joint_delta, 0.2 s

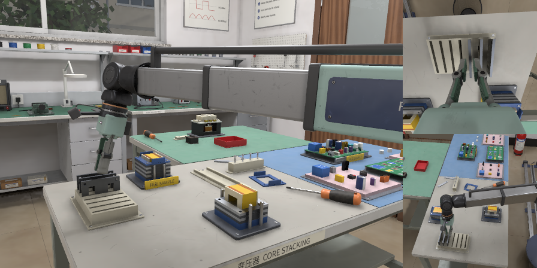R joints -17 91 182 182 14 -87 -73, 838 296 101, 0 26 -97, 100 -1 0, 14. Torso joints 611. Base. Camera 25 510 343, 83 -52 -19, -53 -85 2

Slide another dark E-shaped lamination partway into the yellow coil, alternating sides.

R500493499499500512497500 B500500500
